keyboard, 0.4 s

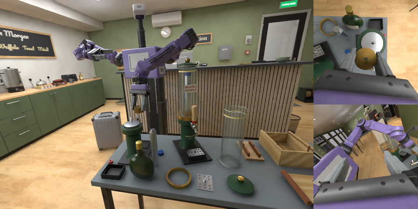R -329 -70 1021, 98 7 -19, -21 38 -90, 94. L -111 226 698, -16 91 -37, -92 0 40, 49. Base. Camera 498, -2 29 96, 100 7 0

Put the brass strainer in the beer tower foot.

L> a10 f9 s5 e3 x10
